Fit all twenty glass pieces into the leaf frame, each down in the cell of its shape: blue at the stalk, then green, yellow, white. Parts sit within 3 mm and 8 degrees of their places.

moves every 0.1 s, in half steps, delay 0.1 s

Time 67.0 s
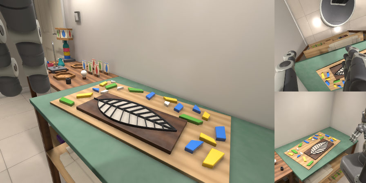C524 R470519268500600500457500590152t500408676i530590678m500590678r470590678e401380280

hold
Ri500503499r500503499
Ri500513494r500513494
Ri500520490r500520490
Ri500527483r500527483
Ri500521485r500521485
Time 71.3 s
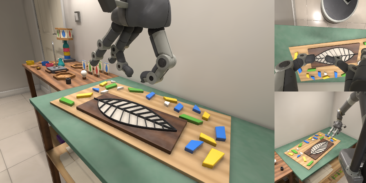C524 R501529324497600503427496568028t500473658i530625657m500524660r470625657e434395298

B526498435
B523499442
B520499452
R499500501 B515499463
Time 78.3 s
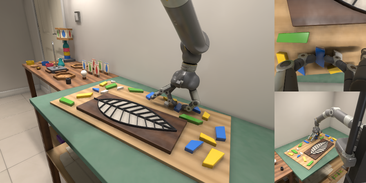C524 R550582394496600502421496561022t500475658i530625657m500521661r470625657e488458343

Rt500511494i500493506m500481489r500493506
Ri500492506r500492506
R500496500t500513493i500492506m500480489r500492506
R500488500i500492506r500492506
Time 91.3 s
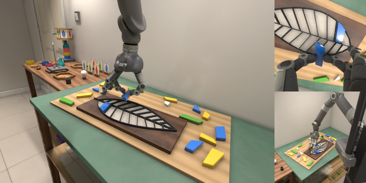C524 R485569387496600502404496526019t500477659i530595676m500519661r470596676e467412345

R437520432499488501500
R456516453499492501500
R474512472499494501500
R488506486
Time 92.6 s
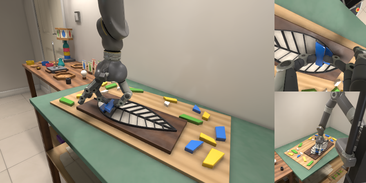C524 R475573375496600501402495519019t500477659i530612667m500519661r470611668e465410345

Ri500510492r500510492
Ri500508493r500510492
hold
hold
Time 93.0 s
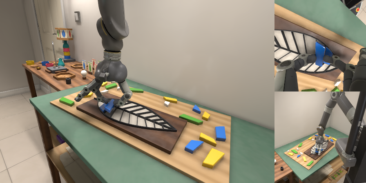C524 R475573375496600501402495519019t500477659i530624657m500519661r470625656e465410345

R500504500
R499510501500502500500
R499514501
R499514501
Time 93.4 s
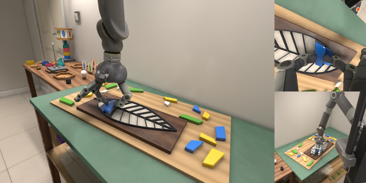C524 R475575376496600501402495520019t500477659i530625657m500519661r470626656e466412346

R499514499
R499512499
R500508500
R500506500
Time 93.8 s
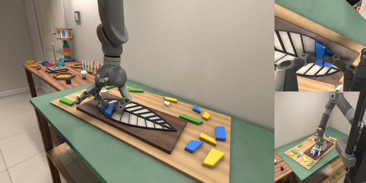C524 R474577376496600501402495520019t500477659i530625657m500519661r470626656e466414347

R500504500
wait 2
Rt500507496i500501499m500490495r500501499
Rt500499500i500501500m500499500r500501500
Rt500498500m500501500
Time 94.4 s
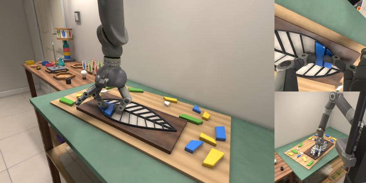C524 R474578376496600501402495520019t500477659i530625656m500519661r470626656e467414347

Rt500497500i500499501m500503500
Rt500496500i500499501m500505500
Rm500506500r500500501
Rt500499500m500505500r500499501
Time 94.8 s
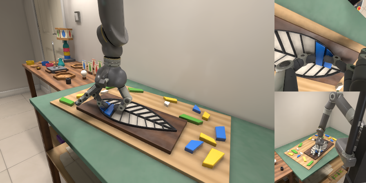C524 R475578376496600501402495520025t500473659i530624657m500522660r470626656e466414348

Rm500504500
Rt500500499m500503500
hold
R500496500
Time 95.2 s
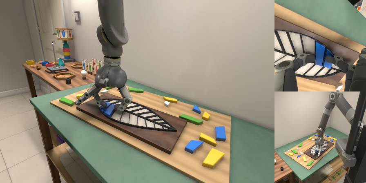C524 R474578376496600501402495520030t500473658i530625657m500526660r470623659e466414348

R500488500m500499500
R506478500e490482493
R520470502m500498500e495478485
R543466507501500499500
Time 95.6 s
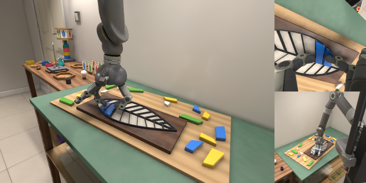C524 R475575376496600501402496520030t500473657i530625657m500526660r470623659e465412347

R570464511504500498500
R595470513506498500500
R611484517507498501500t500501500
R621494518508498500500
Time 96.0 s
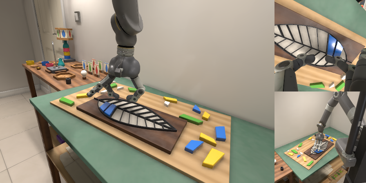C524 R493567379496600504402496519028t500473657i530625657m500525660r470623659e474412335

R622498519508498497500
R621498518508498497500
R621500518508498497500
R622502519508498497500e539558479
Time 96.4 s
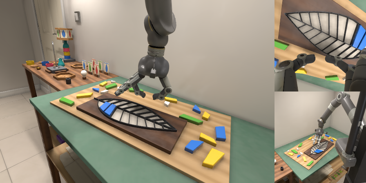C524 R520567383497599510402495517028t500474658i530625657m500524660r470623659e485422327

R621502518508498497500e538566486
R617504520508498497500e536574488
R614508517508498497500e531580494
R605512517508498497500
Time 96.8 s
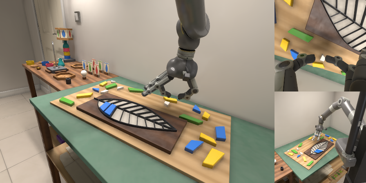C524 R546568387497599515401495515028t500474658i530625657m500524660r470623659e493439325

R590514516507498498500
R578514513506498497500
R560512510
R538510506503500497500
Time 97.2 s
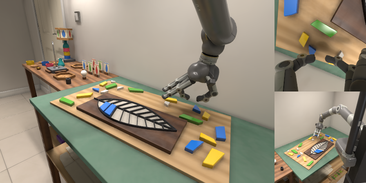C524 R564570390497598519401495513028t500474658i530625657m500524660r470623659e495455326

R518506504503500497500
hold
R501498501
hold
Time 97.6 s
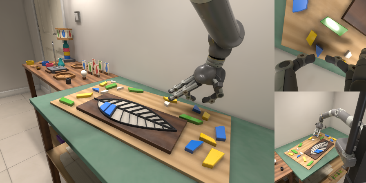C524 R569572391498598521401495513028t500474658i530625657m500524660r470623659e495462328

hold
R500500500
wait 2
R500508500
R500516500
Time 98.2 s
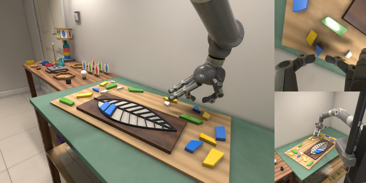C524 R569572391499598521401496513028t500474658i530625657m500524660r470623659e495462328

R499524501
R501528501
R501532501
R500532500
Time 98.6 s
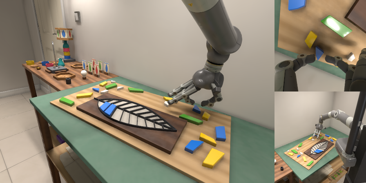C524 R569578391498598521401496513028t500474658i530625657m500524660r470623659e495469329

R500526500
R500516500
R500508500
hold
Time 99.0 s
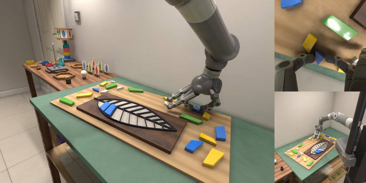C524 R569582391498598521401496513028t500474658i530625657m500524660r470623659e494473330

hold
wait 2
Rt500504500m500496500r500502498
Rm500495500
Rt500504500m500495500
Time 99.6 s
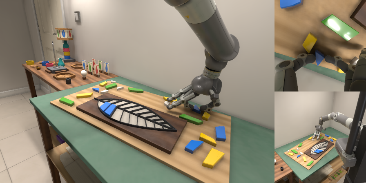C524 R569582391499598521401496513023t500476658i530625657m500522660r470622659e494473330

Rt500500501m500499500
Rt500503498i500498502m500493496r500501499
Rt500507496i500495505m500486493r500498502
R500498500t500511494i500491508m500481490r500494505
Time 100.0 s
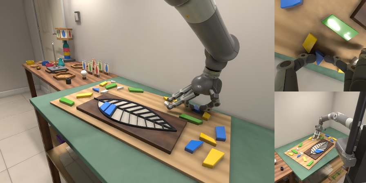C524 R569582391499598521401496513022t500476658i530624658m500521660r470621660e494473330

R500492500t500511494i500491507r500492506
R500484500t500513493i500492506m500480489r500492506
R500472500i500492506m500480490r500494504
R499462499i500492505r500498501
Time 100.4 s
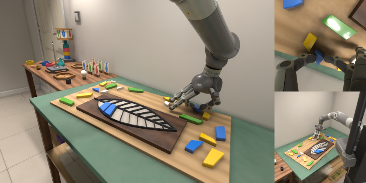C524 R569580392499598521401496513022t500476659i530614666m500521660r470609669e495471329

R490458499500508500500i500492505
R476460499501518501500
R458468498501530501500i500494503r500504497
R443476499499540501500
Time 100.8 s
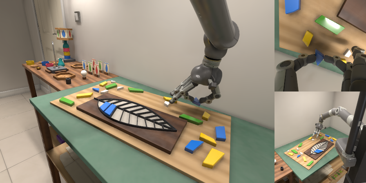C524 R566571392501598522403496522022t500476659i530605672m500521660r470603673e496458327

R435480499499548501500i500495503
R424478502500556503500i500495503r500505497e457400534
R414476501500564503500e439400555
R407482500500570503500i500498501e428412564
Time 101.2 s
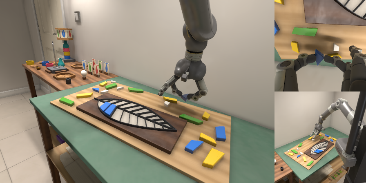C524 R550567391508598520419495559022t500476659i530599675m500521660r470604673e490436329

R400494498500574503500e420430573
R398500497500576503500
R401500500500574500500
R404500500500572500500
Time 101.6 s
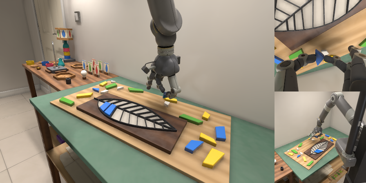C524 R529565391517598514464493593022t500476659i530597676m500521660r470607671e473419344

R405500501499572501500
R407502500499572501500
R405502501500570500500
R407502502500570500500
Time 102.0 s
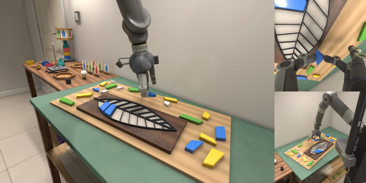C524 R505565391522597502526492596022t500476659i530597676m500521660r470607671e444414365

R407502502500572500500e374516560
R402506501499572501500e371526554
R400510501499576501500e377532546
R397516501500578500500
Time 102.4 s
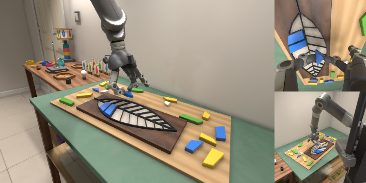C524 R487566391520598492569491572022t500476659i530597676m500521660r470607671e423417374

R405522501499574499500
R415526499499566499500
R436524500500548500500
R462520500500530500500
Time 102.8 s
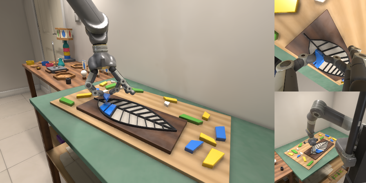C524 R466571391515597483596490526022t500476659i530597676m500521660r470607671e400425380

R482512499500516500500
hold
R499500499
hold
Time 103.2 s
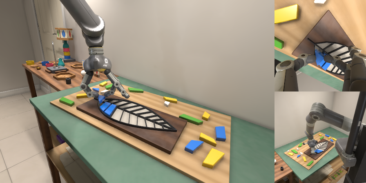C524 R463573391513597481598490516022t500476659i530597676m500521660r470607671e396429381

Rt500513492i500505497m500481490r500504497
Ri500511494
Ri500511493r500504497
Ri500511493
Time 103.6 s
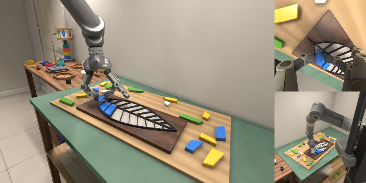C524 R463573390513597481598490516022t500476659i530606671m500521661r470608670e396428381

Ri500511493
Ri500511492
Ri500510492
Ri500507494
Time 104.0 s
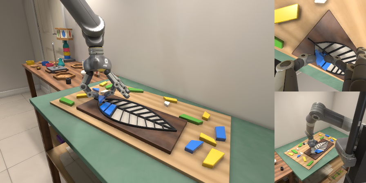C524 R463573390513597481598490516022t500476658i530618663m500521661r470608670e396428381

hold
hold
R500504500500500503500
R499510501
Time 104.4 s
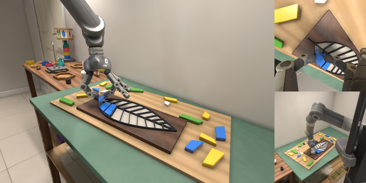C524 R462573390512597481598491516022t500476658i530623658m500521661r470608670e397428381

R500514500500502503500
R499516501499502504500
R500514500
R501512499
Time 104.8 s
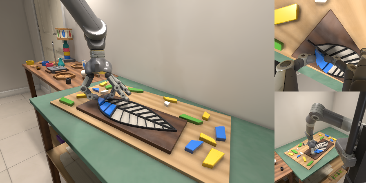C524 R462576391510598480599493515022t500476658i530623658m500521661r470608670e399430382

R500510500
R500508500
hold
hold
